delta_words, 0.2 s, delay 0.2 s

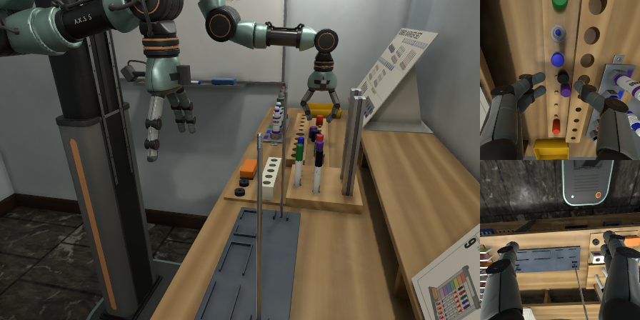R -133 204 564, 0 100 0, 25 0 97, 126, tips 0 -75 146, 12 74 147, -12 74 147. L 255 302 1016, 0 100 0, -97 0 25, 44, tips 0 31 146, 12 -30 147, -12 -30 146. Base. Camera 1201, -1 41 91, 100 2 0

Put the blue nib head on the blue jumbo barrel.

R left 1 near 1 tipaway 0 L up 1 near 1 tipaway 0 open 1t500501500i500499500m500499500 B508427513
